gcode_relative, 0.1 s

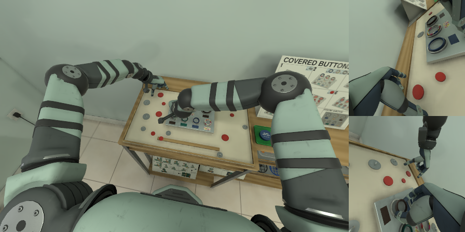R 494 84 53, 0 0 -100, 91 41 0, 16, tips 12 18 104, 13 57 105, 6 37 53, -8 36 46. L 643 187 42, 0 -1 -100, -66 75 -1, 60, tips 13 10 103, 13 -88 104, 6 -36 62, -8 -34 55. Base. Head 10 57. Camera 125 14 624, 53 9 -84, 17 -98 0

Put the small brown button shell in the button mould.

T1 G91 G1 X1.3 Y0.0 Z-3.8 A0.0 B0.0 C0.0 S0.8
T2 G91 G1 X-0.2 Y-0.3 Z-0.9 A0.0 B0.0 C0.0 S54.2
T2 M100 (thumb) -0.7 -7.8 0.8
T2 M100 (index) -1.0 4.2 1.1
